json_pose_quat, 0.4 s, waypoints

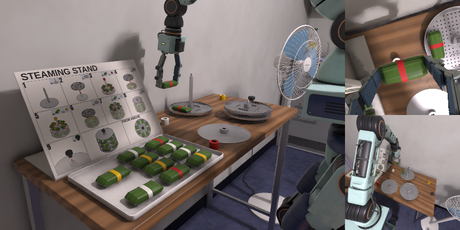R 618 45 173, 14 -2 -99, -11 -99 0, 89. Base. Camera 11 917 379, 53 -79 -31, -83 -56 1
{"arm": {"position": [0.618, 0.045, 0.173], "rotation": [0.004, 0.996, -0.057, 0.069], "gripper": 0.089}, "base": [0.000, 0.000, 0.000]}

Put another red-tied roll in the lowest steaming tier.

{"arm": {"position": [0.665, -0.091, 0.134], "rotation": [0.007, 0.996, -0.053, 0.070], "gripper": 0.084}}
